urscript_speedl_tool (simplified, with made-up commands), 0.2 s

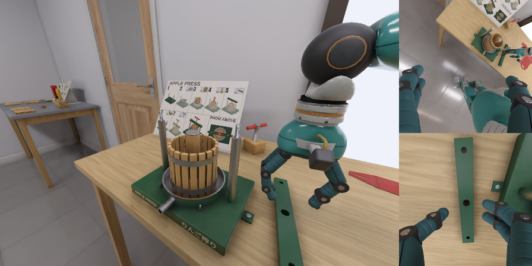R 178 208 213, 0 100 0, -92 0 40, 53, tips 0 -36 145, 12 34 147, -12 35 147. L -401 -208 80, 33 88 35, 94 -33 -4, 126, tips 0 75 145, 12 -74 147, -12 -74 147. Base. Head 4 21. Camera 277, 0 36 93, 100 0 0

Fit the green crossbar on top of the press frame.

right: speedl(in_tool([-0.013, 0.005, 0.086, 0.00, 0.00, 0.00]), a=5)
right: rq_move(163)
right: set_thumb([0.000, 0.031, -0.005])
right: set_index([0.000, -0.027, -0.005])
right: set_middle([0.000, -0.027, -0.005])
left: speedl(in_tool([0.000, 0.000, 0.000, 0.00, 0.00, 0.00]), a=5)
left: rq_move(0)
left: set_thumb([0.000, 0.000, 0.000])
left: set_index([0.000, 0.000, 0.000])
left: set_middle([0.000, 0.000, 0.000])
set_base([0.000, 0.000, 0.00])
set_head([0.00, 0.00])
